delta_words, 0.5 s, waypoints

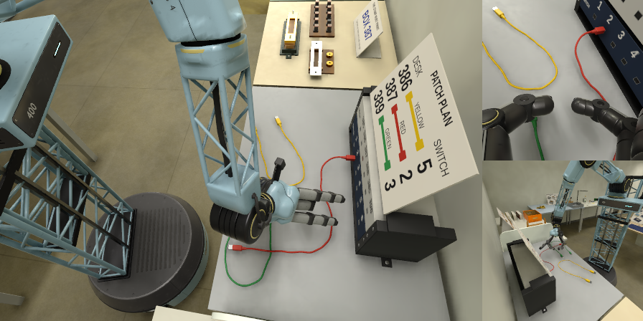R 74 688 345, 45 71 54, 84 -12 -53, 22, tips 0 -24 158, 30 122 160, 0 22 160, -30 125 157. Camera 1625, -8 83 55, 100 9 0

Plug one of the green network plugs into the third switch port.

R left 53 down 18 near 36 tipnear 1 ccw 21 tipright 1t500500500i500503497m500501500r500500500
